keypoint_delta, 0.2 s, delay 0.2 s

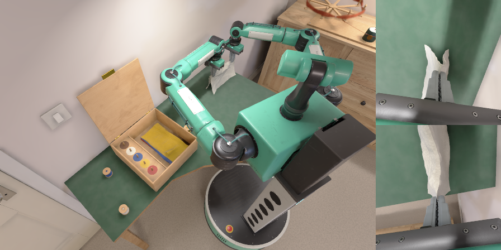R 264 897 1141, 0 100 -1, -74 1 67, 2. L 135 895 1007, 0 100 0, -74 0 67, 2. Base. Camera 1019, -2 82 58, 100 2 0

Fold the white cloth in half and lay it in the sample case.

R508463489497500503505500499 L500464497505500497496500502 B500500500
